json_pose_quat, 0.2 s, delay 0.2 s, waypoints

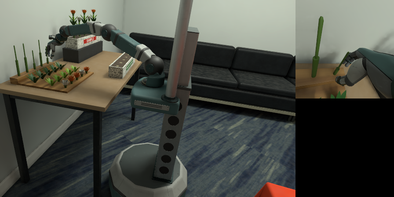R 843 -200 856, 20 20 -96, 82 -58 5, 45, tips 15 17 124, 24 77 125, 6 77 125. Base. Camera -68 1117 1281, 11 -90 -43, -98 -18 11
{"arm": {"position": [0.843, -0.200, 0.856], "rotation": [0.042, -0.878, -0.458, -0.134], "gripper": 0.045, "thumb": [0.015, 0.017, 0.124], "index": [0.024, 0.077, 0.125], "middle": [0.006, 0.077, 0.125]}, "base": [0.000, 0.000, 0.000]}

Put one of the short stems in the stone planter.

{"arm": {"position": [0.848, -0.199, 0.852], "rotation": [0.042, -0.880, -0.454, -0.134], "gripper": 0.046, "index": [0.024, 0.078, 0.125]}}
